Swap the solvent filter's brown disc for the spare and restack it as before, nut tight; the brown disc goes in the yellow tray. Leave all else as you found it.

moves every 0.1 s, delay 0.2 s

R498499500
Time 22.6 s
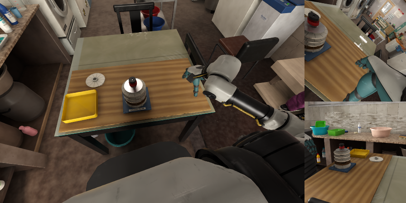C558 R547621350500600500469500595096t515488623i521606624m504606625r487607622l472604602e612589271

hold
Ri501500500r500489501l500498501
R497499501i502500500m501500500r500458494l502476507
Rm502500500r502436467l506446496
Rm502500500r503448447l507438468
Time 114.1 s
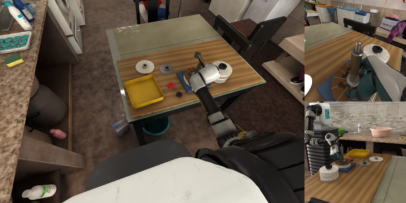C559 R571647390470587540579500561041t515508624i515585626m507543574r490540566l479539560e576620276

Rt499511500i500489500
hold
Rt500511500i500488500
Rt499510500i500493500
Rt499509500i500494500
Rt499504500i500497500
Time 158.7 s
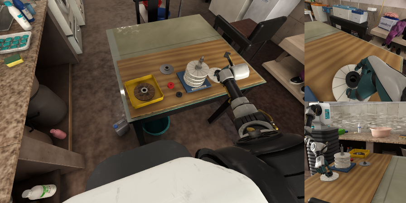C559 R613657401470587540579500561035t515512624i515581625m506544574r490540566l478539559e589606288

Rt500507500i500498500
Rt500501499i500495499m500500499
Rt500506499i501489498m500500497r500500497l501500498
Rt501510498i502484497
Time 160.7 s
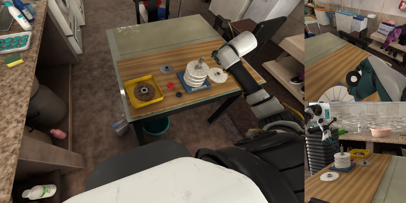C559 R587613394470587540580500560025t515518624i515572625m507545563r490542556l478542551e602595284

R466497491
R479508495
R491509498
hold
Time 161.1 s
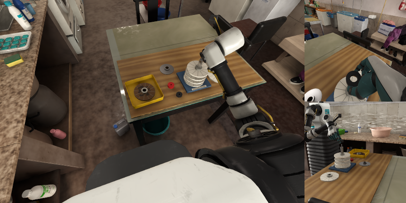C559 R572609390470587540580500560025t515518624i515572625m507545563r490543555l478542551e590606287

R499499499
hold
hold
R499508500
R499518500
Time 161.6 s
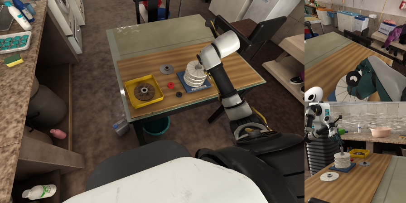C559 R570611390470587540580500561025t515518624i515572625m507545563r490543555l478542551e586609287

R499523499
R499519499
R499519499
R499521499
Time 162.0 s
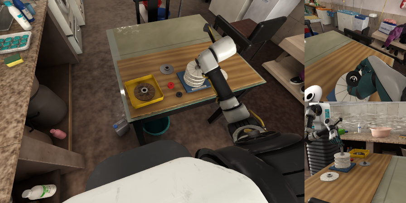C559 R570617390470587540579500561025t515518624i515572625m507545563r490543555l478542551e585611285

R499522499
R499520500
R499517499
R499513499
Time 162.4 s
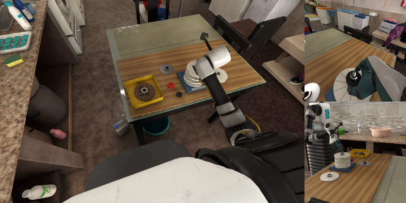C559 R570626390470587540579500561025t515518624i515572625m507545563r490543555l478542551e582614281

R499506499t500514497i502485497
hold
hold
R499498499500498500500t500511498i502489498
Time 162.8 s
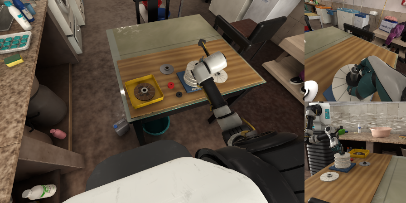C559 R570632390470587540579500561025t515518624i515572625m507545563r490543555l478542551e581616280

Rt500504500i500496500
R499497499500498500500t501499500i500501500
R500495499t500497500i499503500
R504489494t500495500i500505500
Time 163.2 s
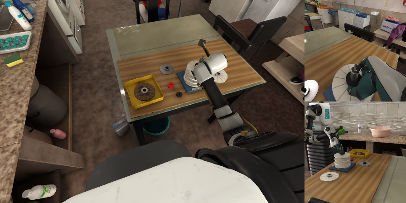C559 R570632390469587539578500562026t515518624i515573625m507545563r490543555l478542551e582615279

R510483487t500483500i500518500m500499505r500498504l500498504
R518483481t500485500i500518500m500498507r500499503l500499503
R525486478m500498508r500498507l501498506
R532494488500500500500t500497500i500504500m500500506r500499504
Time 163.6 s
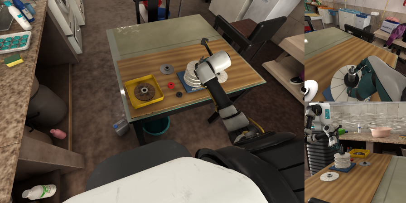C559 R572628388469587539578500563036t515511624i515580626m507545564r490543556l478542551e588612278

R538501506m500501504l500500503
R542509521500501500500r500500502l500500502
R544514527r500500502l500500502
R544520528500501500500m500500501
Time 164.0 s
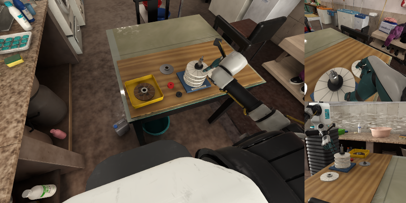C559 R584626384469587539578500563053t515500624i514593626m507543573r490541562l478540557e607595274

R543525527r500500502
R538532524
R532539520501501499500r500500502l501499501
R521540513
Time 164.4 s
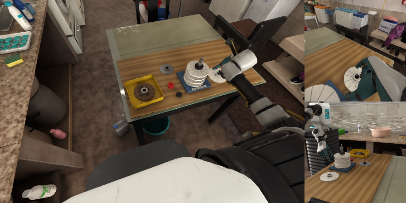C559 R603634395469587539579501562053t515501624i515593626m507544574r490541564l478540559e603597279

R510536506
R502524502
R499512499
hold
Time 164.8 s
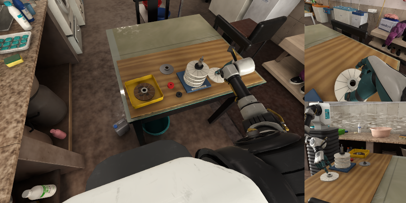C559 R613649401469586540579500561053t515501624i515593626m506544574r490540566l479539560e593603286

hold
hold
R500507500t500507500i500495500
R500515500499500500500t500512500i500491500
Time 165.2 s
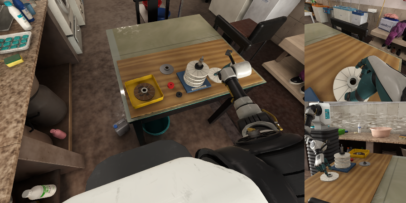C559 R613653401469586540579500561053t515501624i515593626m506544574r490540566l479539560e591605287

R500516500i500491500
R499509500t500511500i500491500
R499503499t500510500i500491500
Rt500509500i500490500
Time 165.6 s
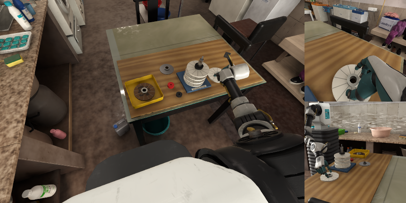C559 R613657401469587539579500561041t515509625i515586626m506544574r490540566l479539560e588606289

Rt500509500i500488500
Rt500508500i500493500
Rt500499499i500495499
Rt500503499i501494498m500500499r500500499l500500499
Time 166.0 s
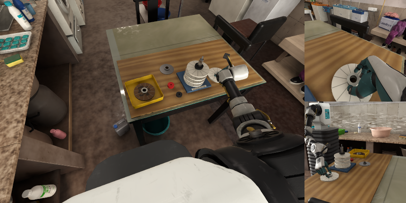C559 R613659402470587539579500561024t515520625i515574626m507544574r490540566l479539560e588606289

Rt500508498i501489497m500500497r500500497l500500498
R499497499t501514497i502486497l501500497
R498483499i501488497m500500497r500500497
R497467499t500512498i501489498m500500497r500500497l501501497
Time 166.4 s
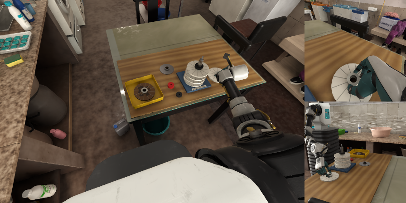C559 R613659402469587539579500561021t516521624i515570625m507544573r490540565l479539559e588606289

R495450498t500510498i501490498m500500497
R491444496t500508499i501492499m500500497r500500497l500500498
R488440495t501510498i502490498m500500497r500500497l500500498
R485440495t501511498i502488497m500500497l500500498
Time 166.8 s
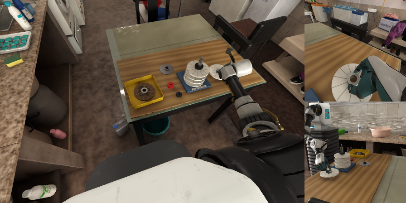C559 R612648401470587539579500561019t515522624i515569625m507544569r490540562l480540555e593603286

R481443495t501513498i502487497m500500497r499501497l500501498
R475445494t501514497i501486497m500500497l500501498
R468449491i501487497m500501498
R461455489m500501498r500501499l500501499
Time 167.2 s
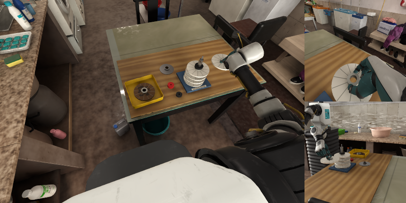C559 R607626400470587540579500561019t515522624i515569625m507544565r490540559l479540553e603594284

R455463487r500501499
R449471486
R446481486
R447489486r500501499l500501499
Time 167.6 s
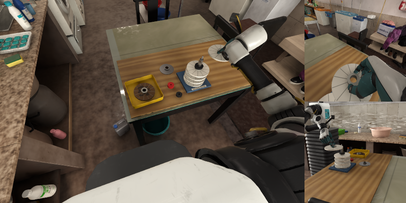C559 R592608396470587539579500561020t515522624i514569625m507545563r490542557l478541552e606589285

R458502489
R473512493
R488512497
hold
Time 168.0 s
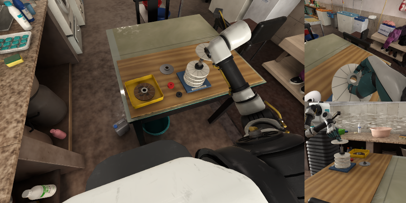C559 R573604390470587539579500561020t515522624i514569625m507545563r490542556l478542551e591603289

R499499499
hold
hold
R497508499
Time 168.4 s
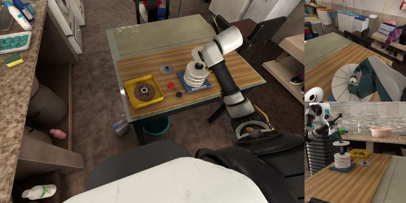C559 R571608390470587539579500561020t515522624i514569625m507545563r490543556l478542551e587607288

R497517499
R498522499
R499519500
R499521499
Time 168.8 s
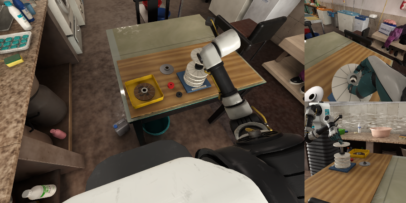C559 R570611390469587539579500561020t515522624i514569625m507545563r490543556l478542551e586609287

R499524499
R499522499
R499517499
R499509499
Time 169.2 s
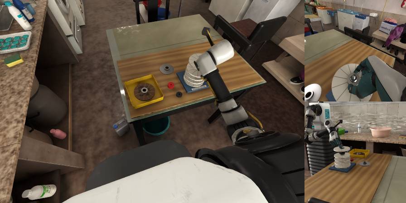C559 R570621390469587539579500561020t515522624i514569625m507545563r490543556l478542551e584612283

hold
hold
R499499500500499500500t500507499i501493499
R499499500500498500500t499500500i500500501
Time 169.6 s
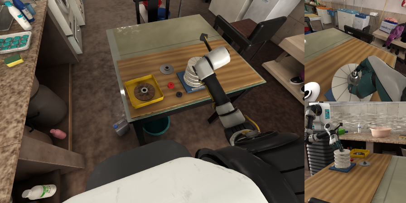C559 R570626390469587539579500561020t515522624i514569625m507545563r490543556l478542551e582614282

R499498499t500498500i500502500
R500495498t500496500i500504500
R503489494t500490500i500511499m500499503r500499502l500499501
R508483489t500481500i500520499m500499507r500498506l501497503
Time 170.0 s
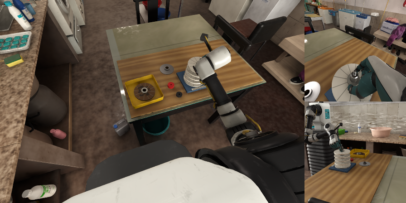C559 R570625390469587539578500563022t515520624i514571626m507545563r490543556l478542551e583613282

R514482481t500486500i500516500m500498507r500499505l500498504
R515482477m500499507r500499503l501498506
R502483487499497498500m499500505r500500502
R486483503497495496500r500500502l501500504
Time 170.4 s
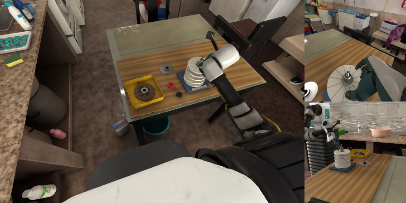C559 R575620384469587539578500562047t515504624i514590625m507543569r490541561l478540554e593607279

R472485518495494494500m500501502r500500502l500500502
R463488526494493493500i501499500r500500502l500500502
R458495529494491492500r500500502
R456502531494490491500r500500502
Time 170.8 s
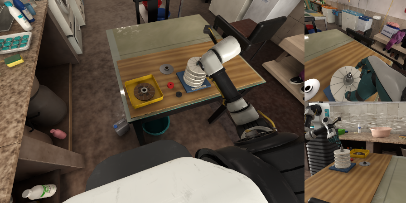C559 R570615385471589534575499566048t515504624i514590626m506543573r490541563l479539558e590608283

R456511531493489490500r500500502
R457519530493488489500
R460527527493488489500
R464534524493489490500
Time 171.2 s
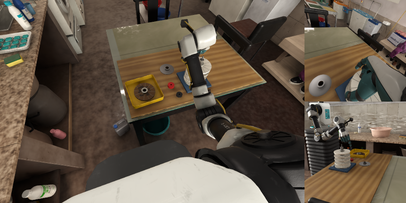C559 R554616397478595522565497576048t515504624i515589626m507544574r490541565l478539559e558614299

R468539522494490491500
R471543520495490492500
R473544518495491492500
R475544517495491492500
